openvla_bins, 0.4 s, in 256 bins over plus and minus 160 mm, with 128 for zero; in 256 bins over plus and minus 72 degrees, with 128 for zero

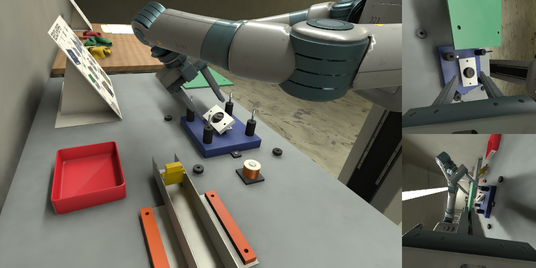R -40 -236 864, 39 50 -77, -7 85 52, 6. L 25 -78 662, 50 59 63, 76 -65 2, 67. Base. Camera 1175, 7 -86 -51

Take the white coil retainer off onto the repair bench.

128 128 128 128 128 128 1 138 140 142 129 127 130 133 128 128 128
